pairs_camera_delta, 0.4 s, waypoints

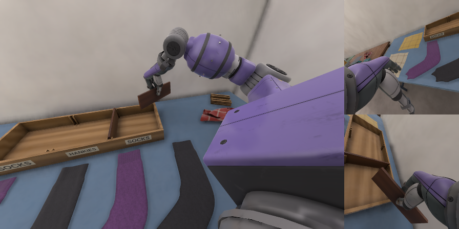R -72 -101 519, 8 69 72, -89 -27 36, 2, tips 17 37 124, 21 54 126, 4 53 125, -13 50 122. L -460 312 -104, 0 79 62, 82 35 -45, 96, tips 15 12 123, 21 -106 124, 4 -106 125, -13 -107 122. Base. Head -55 38. Camera 396, 0 -79 -62

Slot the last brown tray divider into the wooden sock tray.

R: position x=-142 y=+40 z=-55 rotation rx=-0.5 ry=-18.6 rz=-13.8 grip=-2 thumb thumb_x=-4 thumb_y=+25 thumb_z=-12 index index_x=-2 index_y=-18 index_z=-8 middle middle_x=+0 middle_y=-4 middle_z=-2 ring ring_x=+1 ring_y=-6 ring_z=-3 | L: position x=+0 y=+0 z=+0 | base forward=+0 left=+0 turn_left=+0.0
